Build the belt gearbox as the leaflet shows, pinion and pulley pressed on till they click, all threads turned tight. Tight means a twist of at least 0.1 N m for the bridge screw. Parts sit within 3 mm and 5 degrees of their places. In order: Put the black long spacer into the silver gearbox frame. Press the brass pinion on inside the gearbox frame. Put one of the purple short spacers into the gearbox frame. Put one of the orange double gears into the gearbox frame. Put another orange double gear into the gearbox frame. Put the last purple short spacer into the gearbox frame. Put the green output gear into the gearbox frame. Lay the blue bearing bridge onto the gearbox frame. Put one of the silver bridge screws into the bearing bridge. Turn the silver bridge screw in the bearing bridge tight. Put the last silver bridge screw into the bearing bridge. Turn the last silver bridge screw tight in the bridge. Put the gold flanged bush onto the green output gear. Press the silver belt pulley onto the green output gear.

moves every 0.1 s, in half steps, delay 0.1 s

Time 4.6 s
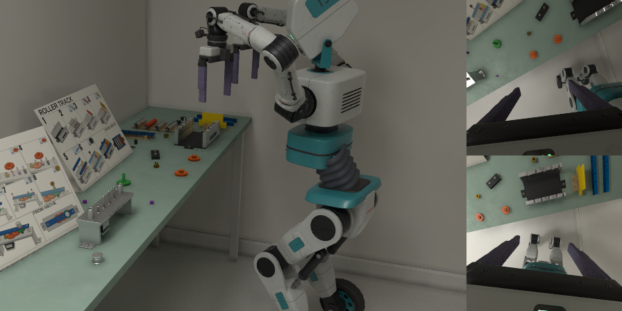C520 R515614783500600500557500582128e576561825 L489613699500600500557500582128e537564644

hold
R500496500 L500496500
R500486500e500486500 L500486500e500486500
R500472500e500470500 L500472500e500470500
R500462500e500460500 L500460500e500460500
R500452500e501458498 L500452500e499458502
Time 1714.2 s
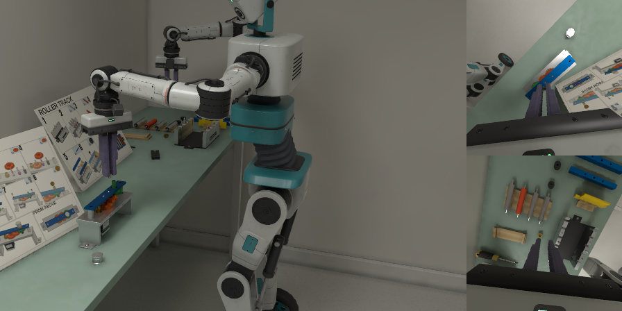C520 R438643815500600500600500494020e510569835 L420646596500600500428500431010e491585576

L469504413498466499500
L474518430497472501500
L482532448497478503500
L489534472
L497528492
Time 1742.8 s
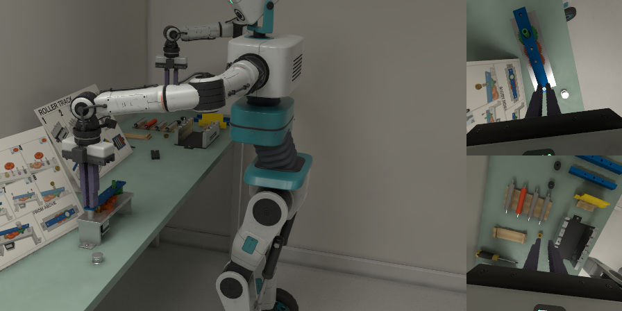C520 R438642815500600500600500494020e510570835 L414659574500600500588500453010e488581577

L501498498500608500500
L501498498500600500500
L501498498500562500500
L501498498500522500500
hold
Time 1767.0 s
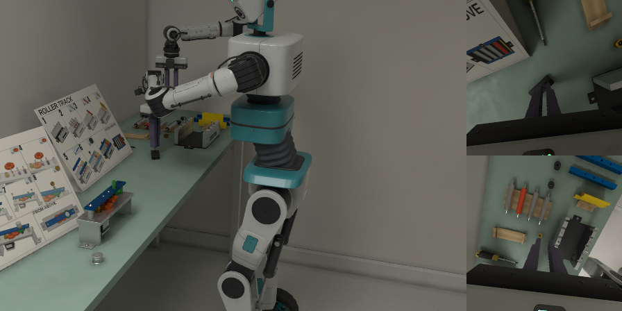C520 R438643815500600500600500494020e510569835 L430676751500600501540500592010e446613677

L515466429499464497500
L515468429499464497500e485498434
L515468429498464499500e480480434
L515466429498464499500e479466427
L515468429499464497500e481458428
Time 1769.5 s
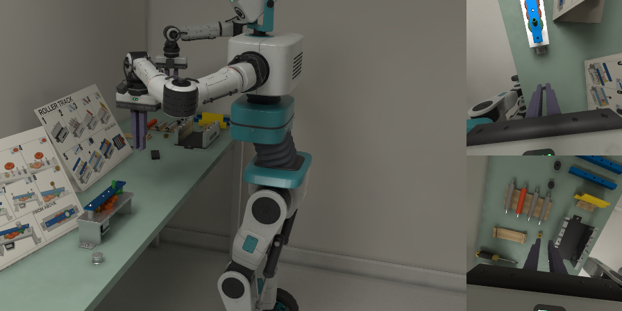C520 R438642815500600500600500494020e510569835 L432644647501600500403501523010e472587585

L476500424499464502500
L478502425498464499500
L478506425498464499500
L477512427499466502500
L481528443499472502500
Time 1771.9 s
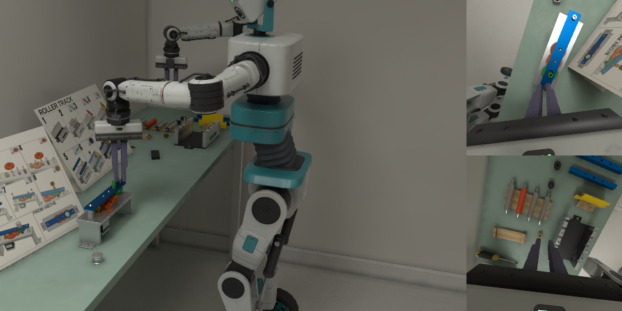C520 R438642815500600500600500494020e510569835 L424658617500600500404500472010e487582577

hold
L500504500
L500506500
hold
hold
L500504500501546498500
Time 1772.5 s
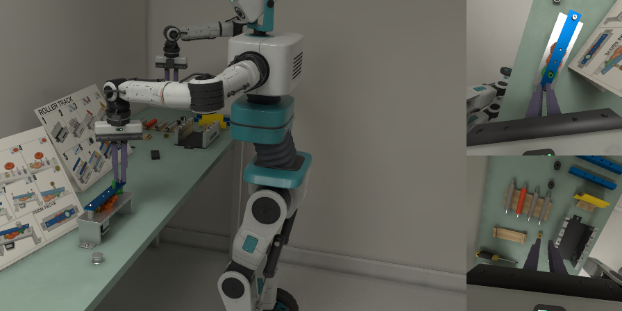C520 R438642815500600500600500494020e510569835 L424658617500600499404500471010e487582577

L500504500501592498500
L502504501501608498500
L502504501500610500500
L502504501500608500500
L502504501501608498500
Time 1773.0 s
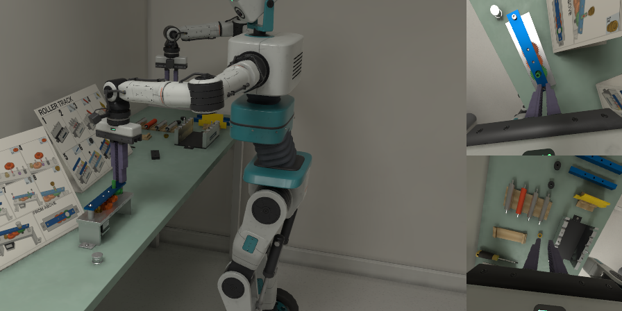C520 R438643815500600500600500494020e510569835 L424658617500600499416500555010e487582577

L502504501501610498500
L502504501501610498500
L502504501501610498500
L503504499501610498500
L503504499500608500500
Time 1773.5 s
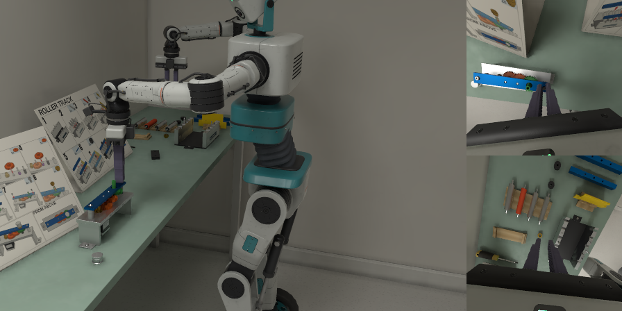C520 R438643815500600500600500494020e510569835 L424658617500600500505500600010e487582577

L503504499500608500500
L503504499498610499500
L503504499499610497500
L503504499501610498500
L503504499500610500500
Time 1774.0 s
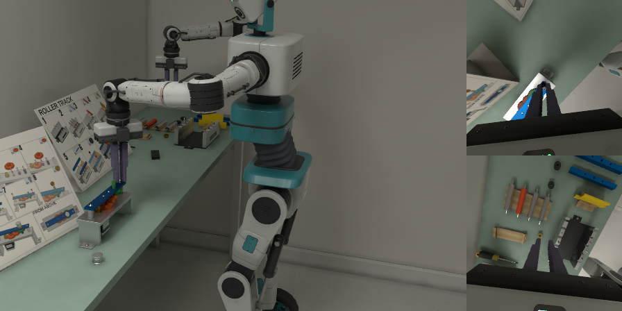C520 R438643815500600500600500494020e510569835 L424658617500600500589500546010e487582577

L501504498500608500500
L501504498501608498500
L501504498500610500500
L501504498500610500500
L501504498500608500500
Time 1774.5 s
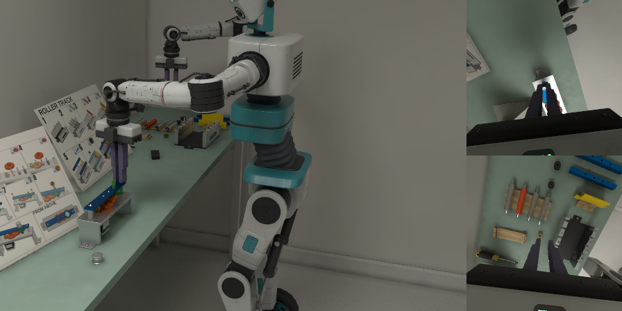C520 R438642815500600500600500494020e510569835 L424658617500600500584500446010e487582577

L501502498500608500500
L501502498500610500500
L501502498500610500500
L500502500500608500500
L500502500500600500500
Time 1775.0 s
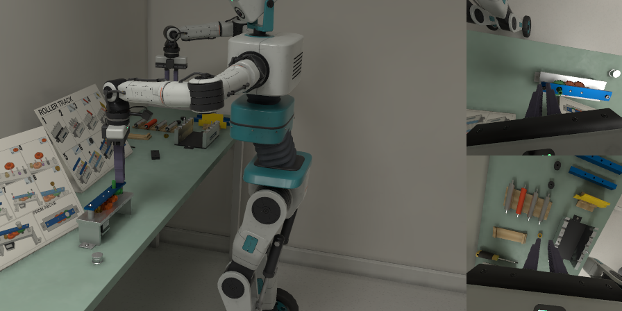C520 R438643815500600500600500494020e510569835 L424658617500600500496500400010e487582577

L500498500500562500500
L500496500
L500494500500502500500
hold
L500494500500500500500
hold
L500494500500500500510
L500494500500500500506
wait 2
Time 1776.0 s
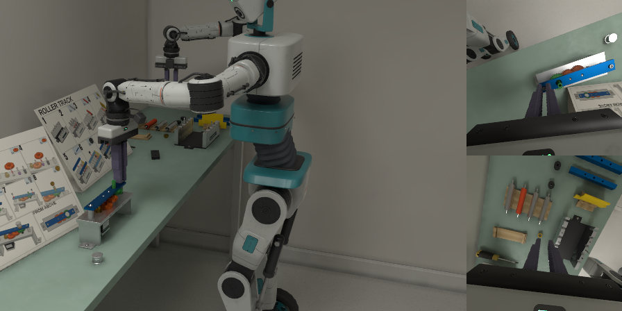C520 R438642815500600500600500494020e510569835 L424658617501600500459500409010e487582577

hold
hold
hold
L502504501
L502506501500492500500
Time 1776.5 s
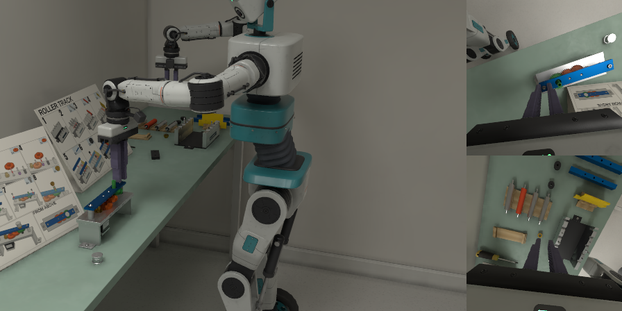C520 R438642815500600500600500494020e510569835 L424657617500600500459500409016e487582577

L500506500500454500500
L500502500500414500500
L500500500500396500500
L500500500500392500500
L500500500500390500500
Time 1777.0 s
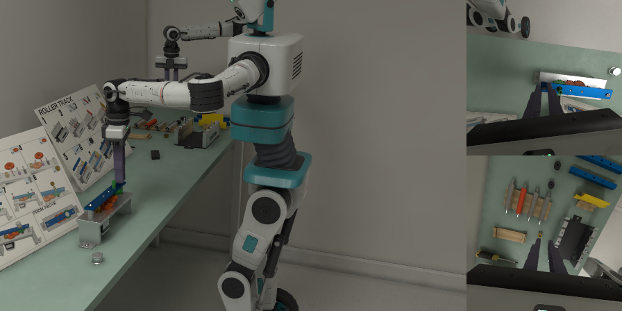C520 R438643815500600500600500494020e510569835 L424658617500600500513500401016e487582577

L500500500498390499500
L500500500498392499500
L500500500500392500500
L500500500499392502500
L500500500498392499500
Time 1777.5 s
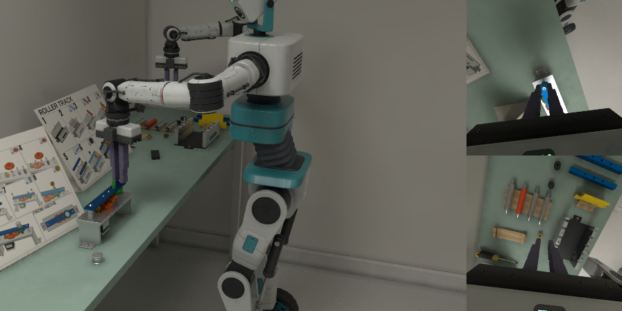C520 R438643815500600500600500494020e510569835 L424658617501600500593499462016e487582577

L500500500500392500500
L500500500500392500500
L500500500500392500500
L500500500500392500500
L500500500500392500500
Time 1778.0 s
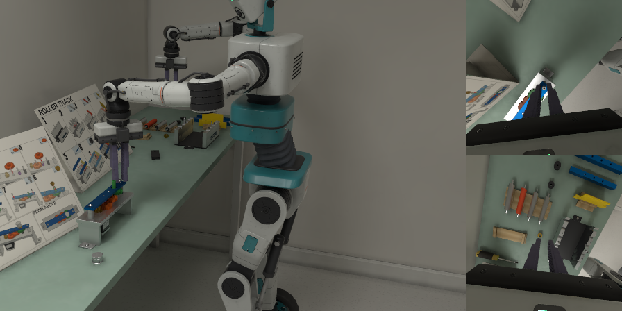C520 R438642815500600500600500494020e510569835 L424658617500600500579500561016e487581577

L500500500500392500500
L500500500498392499500
L500500500498392499500
L500500500500392500500
L500500500500392500500
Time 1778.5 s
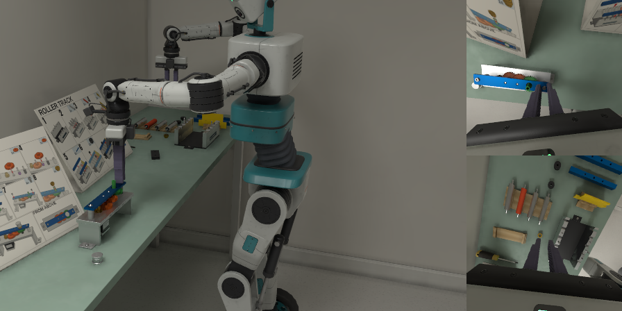C520 R438642815500600500600500494020e510569835 L424658617501600499487501599016e487582577

L500500500500390500500
L500500500500390500500
L500500500499392502500
L500500500499392502500
L500500500500392500500
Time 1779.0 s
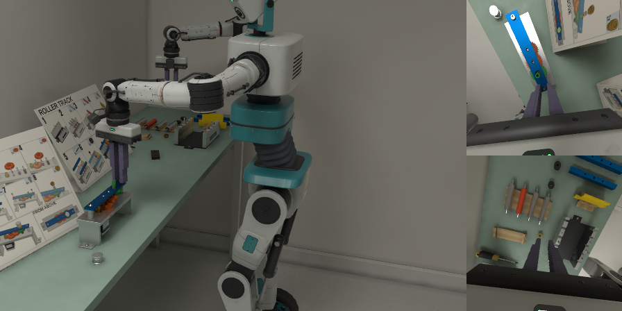C520 R438642815500600500600500494020e510569835 L424658617500600500407500538016e487581577

L500500500500392500500
L500500500500392500500
L500500500500400500500
L500500500500438500500
hold
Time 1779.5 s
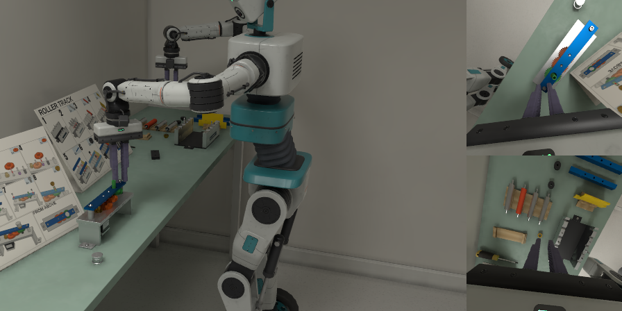C520 R438642815500600500600500494020e510569835 L424658617501600500420500441016e487581577

L500500500500498500500
L500500500500500500484
hold
hold
hold
hold
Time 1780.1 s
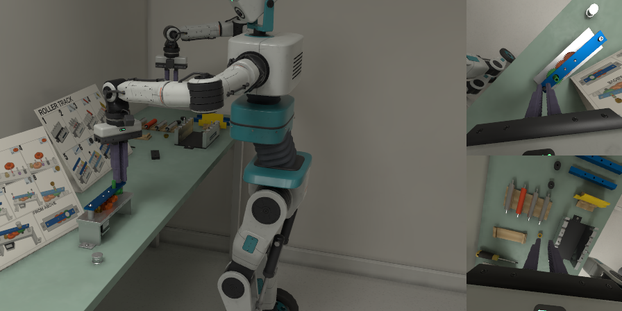C520 R438642815500600500600500494020e510569835 L424658617501600500425501433010e487581577

hold
L500500500500508500500
L500500500500546500500
L500500500500588500500
L500500500500606500500
L500500500500608500500
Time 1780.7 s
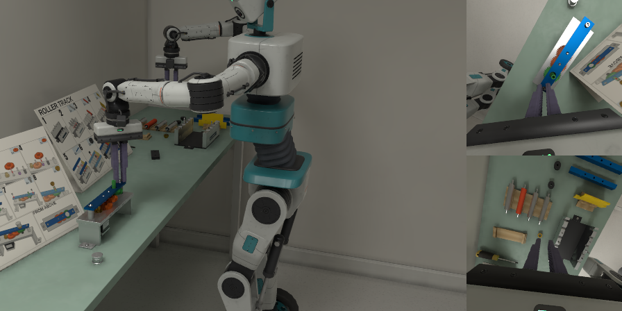C520 R438642815500600500600500494020e510569835 L424658617501600500407501463010e487582577

L500500500502608501500
L502500501502608501500
L502500501500608500500
L502500501498608499500
L502500501501608498500
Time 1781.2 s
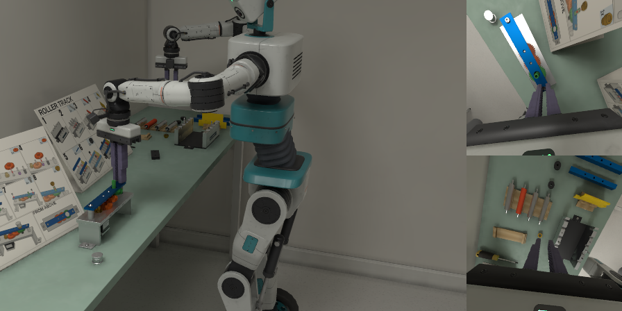C520 R438642815500600500600500494020e510569835 L424658617500600500422500562010e487581577

L502500501501608498500
L502500501500608500500
L502500501500608500500
L502500501501608498500
L502500501499608497500
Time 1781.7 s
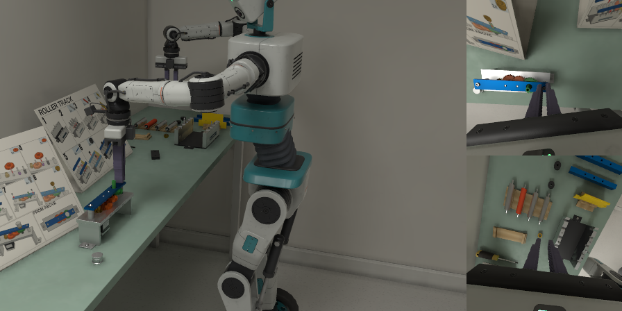C520 R438642815500600500600500494020e510569835 L424658617500600500514500599010e487581577

L502500501500608500500
L503500499500610500500
L503498499500610500500
L501498498500608500500
L500498500500608500500
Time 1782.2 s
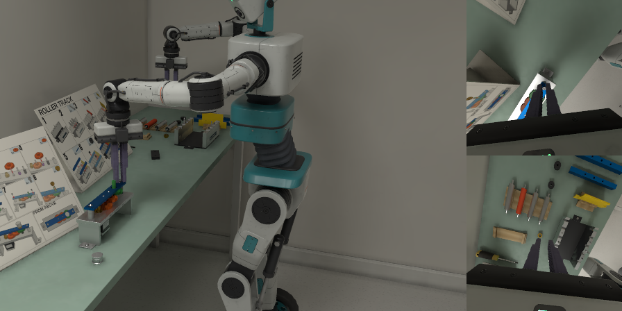C520 R438643815500600500600500494020e510569835 L424658617500600500593500536010e487581577

L501498498500608500500
L501498498500608500500
L500498500500608500500
L500498500500608500500
L500498500500608500500
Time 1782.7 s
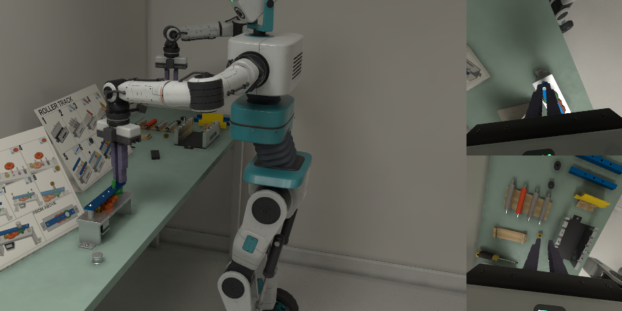C520 R438643815500600500600500494020e510569835 L424659617500600500578500438010e487581577

L500498500500608500500
L500498500500608500500
L500498500500608500500
L500498500500600500500
L500498500500562500500
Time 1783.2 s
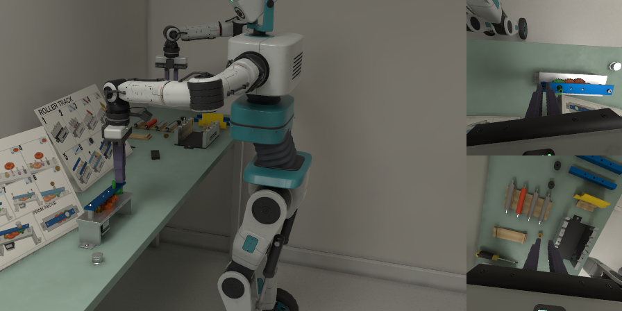C520 R438642815500600500600500494020e510569835 L424659617500600500485500401010e487581577

L500498500500522500500
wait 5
L500496500
hold
hold
L500496500500500500510
L500496500500500500506
hold
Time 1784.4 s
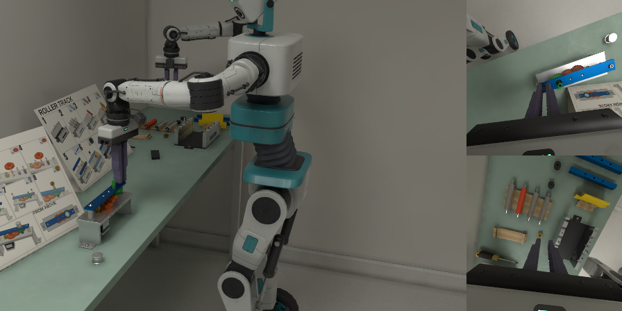C520 R438642815500600500600500494020e510569835 L424659617500600500459500409010e487581577

hold
hold
hold
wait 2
L500502500500474500500
L500502500500430500500
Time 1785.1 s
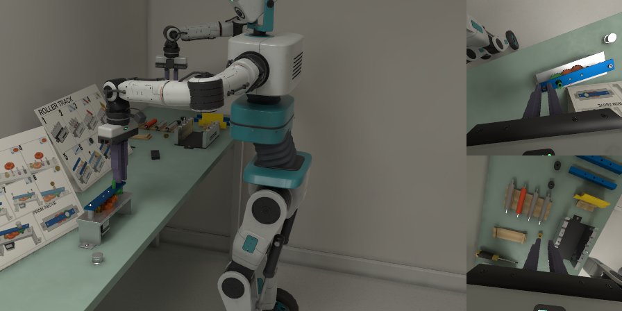C520 R438643815500600500600500494020e510569835 L424658617500600500459500409016e487581577

L500500500500402500500
L500500500500394500500
L500500500500392500500
L500500500500390500500
L500500500500390500500
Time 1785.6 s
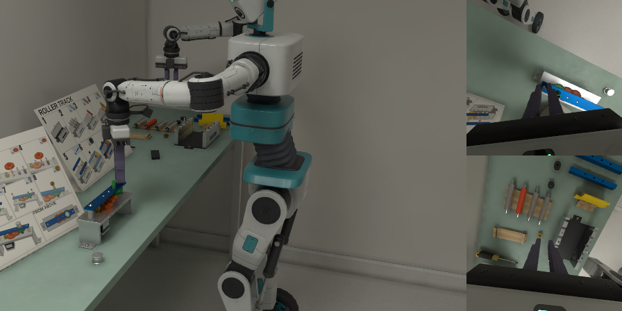C520 R438643815500600500600500494020e510569835 L424658617500600500543500410016e487581577

L500500500498392499500
L502500501498392499500
L502500501500392500500
L500500500500392500500
L498500499500392500500
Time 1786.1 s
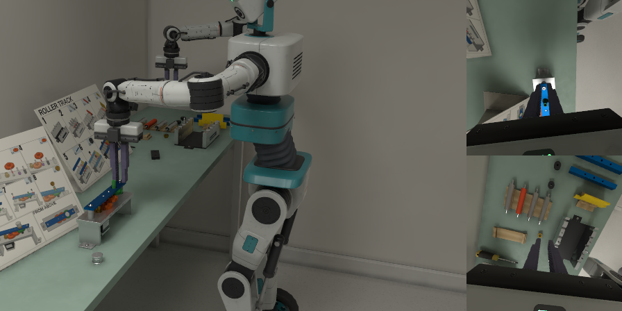C520 R438643815500600500600500494020e510569835 L424658617501600500600499493016e487581577

L500500500498392499500
L500500500498392499500
L500500500500392500500
L500500500500392500500
L500500500500392500500
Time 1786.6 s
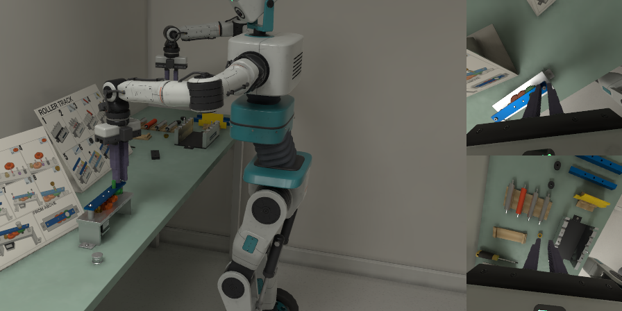C520 R438643815500600500600500494020e510569835 L424658617501600500556500583016e487581577

L500500500500392500500
L500500500498392499500
L500500500498392499500
L500500500499392502500
L500500500499390502500
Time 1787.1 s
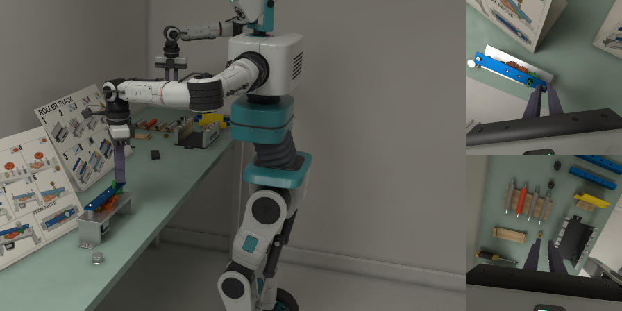C520 R438642815500600500600500494020e510569835 L424658617501600500457501590016e487581578

L500500500500390500500
L500500500500392500500
L500500500500392500500
L500500500500392500500
L500500500500392500500
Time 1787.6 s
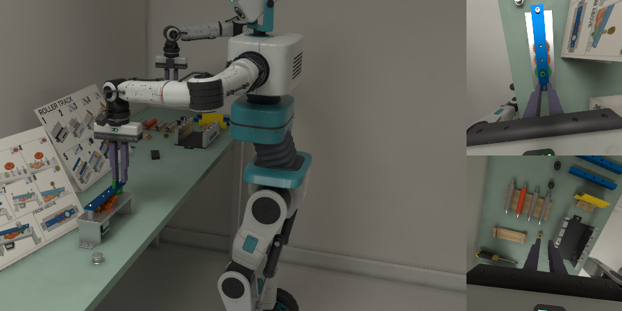C520 R438642815500600500600500494020e510569835 L424658617501600500400501507016e487581577

L500500500499392502500
L500500500499418502500
L502500501500462500500
hold
hold
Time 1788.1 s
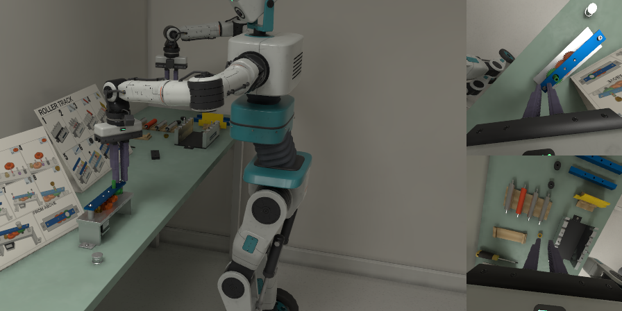C520 R438642815500600500600500494020e510569835 L424658617500600500425500434016e487581577

L500500500500500500484
hold
hold
hold
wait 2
L499500502500526500500
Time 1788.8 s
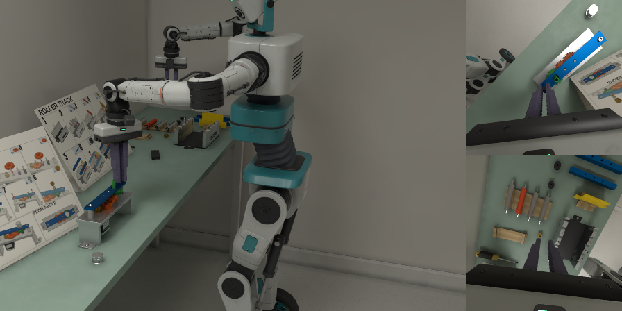C520 R438642815500600500600500494020e510569835 L424658617500600500425500433010e487581577

L499500502500570500500
L499500502502598501500
L499500502503606499500
L501500503501608498500
L501500503500608500500
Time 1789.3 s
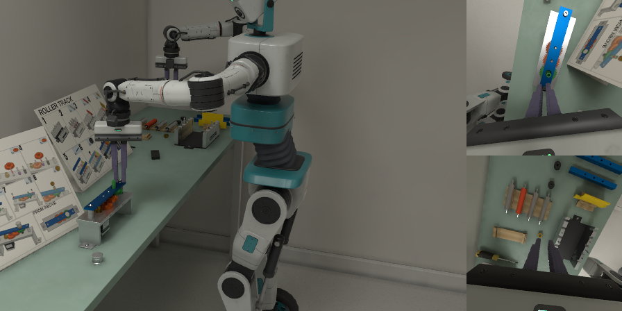C520 R438642815500600500600500494020e510569835 L424658617500600500400500493010e487581577

L501500503500608500500
L502500501501610498500
L502500501501610498500
L502500501501608498500
L502500501501608498500
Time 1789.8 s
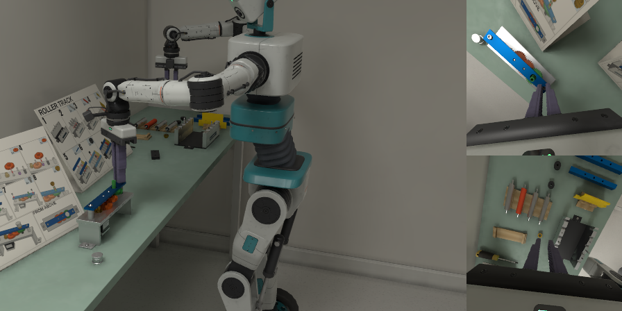C520 R438643815500600500600500494020e510569835 L424658617500600500445500583010e487581577

L502500501501608498500
L502500501500608500500
L503500499500608500500
L503500499500608500500
L503500499501608498500
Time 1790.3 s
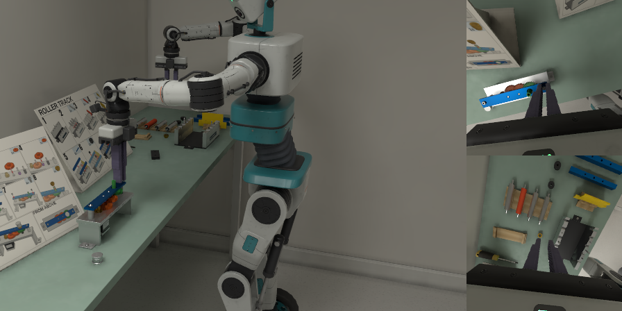C520 R438642815500600500600500494020e510569835 L424658617500600500545500590010e487581577

L503500499499608497500
L503500499500608500500
L503500499500608500500
L501500498500608500500
L501500498500610500500
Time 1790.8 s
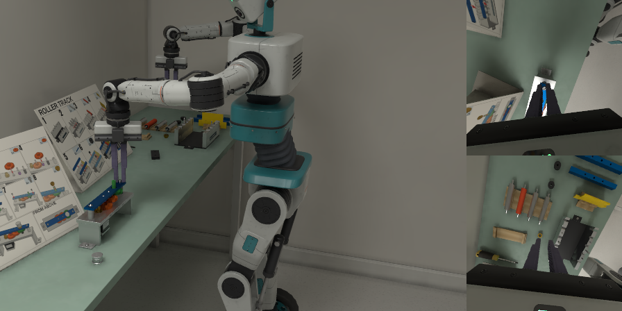C520 R438643815500600500600500494020e510569835 L424658617500600500600500507010e487581577

L501500498500608500500
L501500498500608500500
L501500498500608500500
L501500498500608500500
L500498500500608500500
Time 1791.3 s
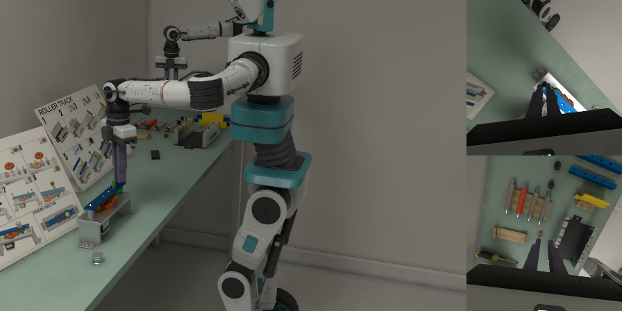C520 R438643815500600500600500494020e510569835 L424658617500600500555500417010e487581577

L500498500500608500500
L500498500500608500500
L500498500500584500500
L500498500500540500500
hold
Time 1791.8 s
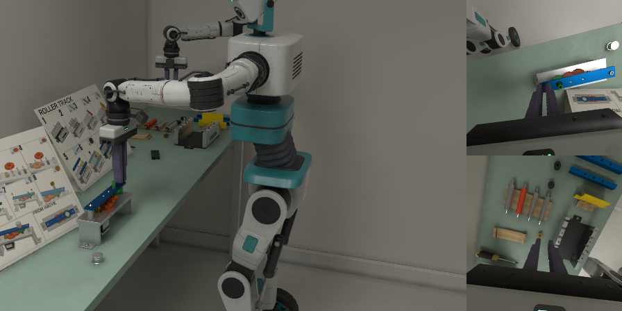C520 R438642815500600500600500494020e510569835 L424658617500600499463499407009e487580577

hold
L500498500500500500510
L500498500500500500506
hold
hold
hold
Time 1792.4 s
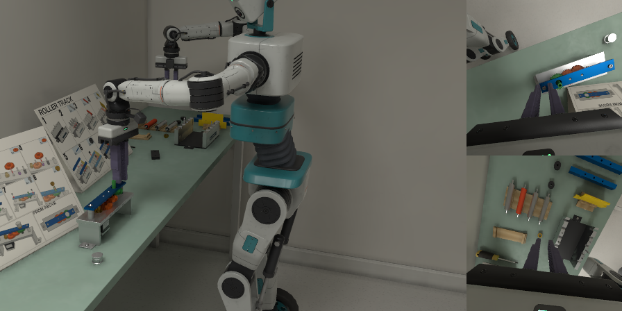C520 R438642815500600500600500494020e510569835 L424658617500600499459499409019e487580577

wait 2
L500502500
L499504502500492500500
L500504500500454500500
L500502500500412500500
L500500500500394500500
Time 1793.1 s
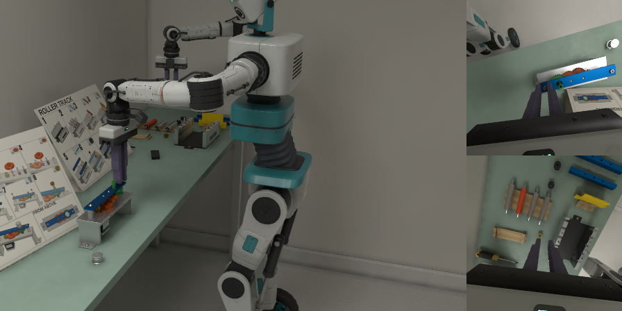C520 R438643815500600500600500494020e510569835 L424659617500600499473499404015e487581577

L500500500500392500500
L500500500500392500500
L500500500500392500500
L500500500500392500500
L500500500498392499500
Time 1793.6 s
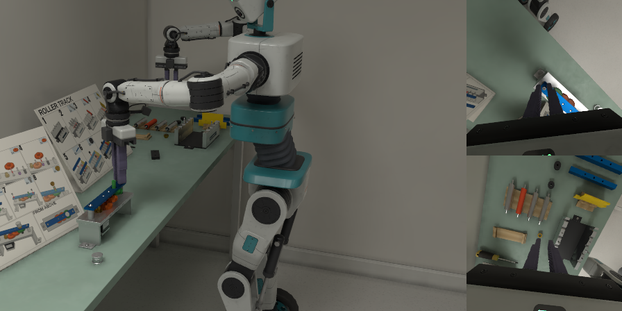C520 R438642815500600500600500494020e510569835 L424659617501600500569500428016e487581577

L500500500498392499500
L500500500499392502500
L500498500499392502500
L502500501500392500500
L500500500500392500500
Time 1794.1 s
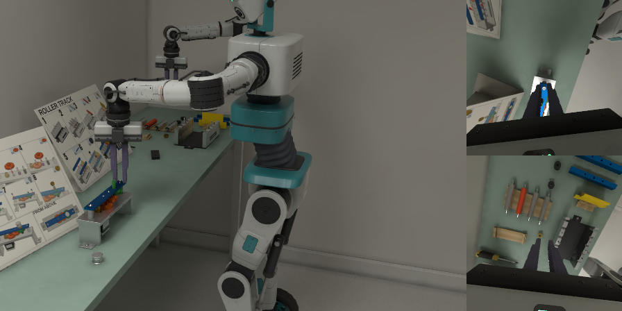C520 R438642815500600500600500494020e510569835 L424659617500600500597500524016e487580577

L500500500500392500500
L500500500500390500500
L500500500500390500500
L500500500500392500500
L500500500500392500500
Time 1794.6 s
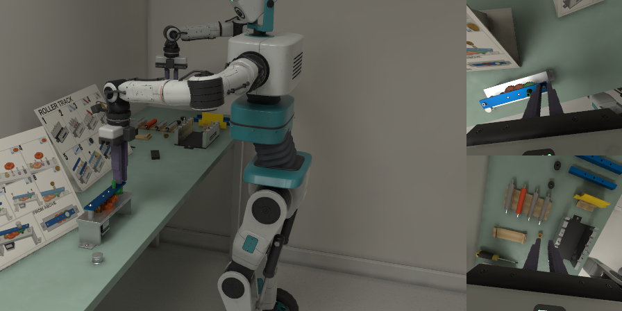C520 R438642815500600500600500494020e510569835 L424659617500600500527500596016e487580577

L500500500500392500500
L500500500500392500500
L500500500500392500500
L500500500500392500500
L500500500500392500500
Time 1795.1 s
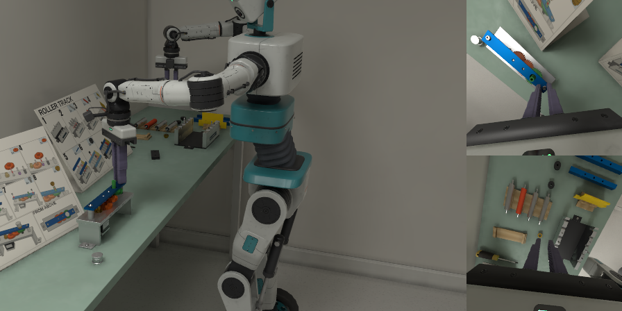C520 R438642815500600500600500494020e510569835 L424659617500600499431501572016e487580577

L500500500500392500500
L500500500500392500500
L500500500500392500500
L500500500500392500500
L500500500499400502500
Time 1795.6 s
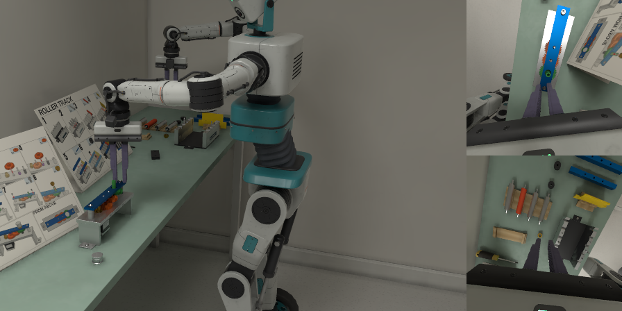C520 R438642815500600500600500494020e510569835 L424659617501600500403501476016e487581578

L500500500499438502500
L500500500500478500500
hold
L500500500500502500485
hold
